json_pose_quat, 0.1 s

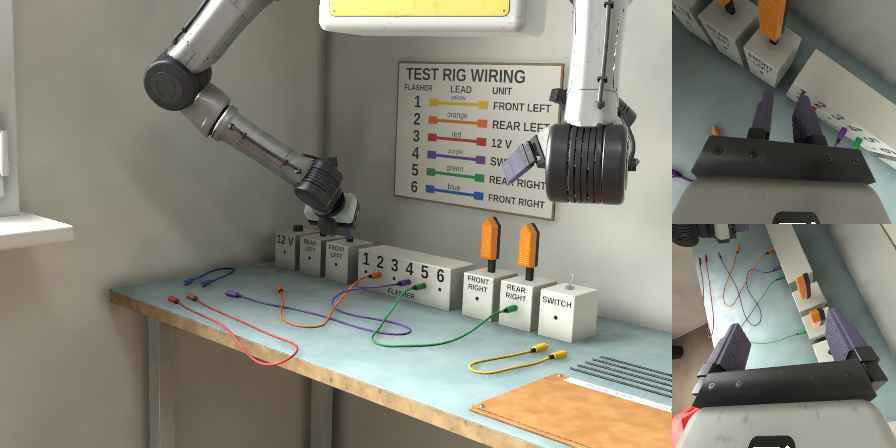R 240 -119 291, 41 68 -61, 80 -59 -12, 94. L 372 287 139, 80 4 -60, 5 -100 0, 27. Base. Camera -1318 -388 456, 91 37 -17, 38 -92 2
{"right": {"position": [0.240, -0.119, 0.291], "rotation": [0.245, -0.811, -0.382, -0.369], "gripper": 0.094}, "left": {"position": [0.372, 0.287, 0.139], "rotation": [0.011, -0.893, -0.023, -0.449], "gripper": 0.027}, "base": [0.000, 0.000, 0.000]}

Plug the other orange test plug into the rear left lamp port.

{"right": {"position": [0.239, -0.119, 0.291]}, "left": {"position": [0.389, 0.323, 0.148], "rotation": [0.044, -0.891, -0.093, -0.443]}}
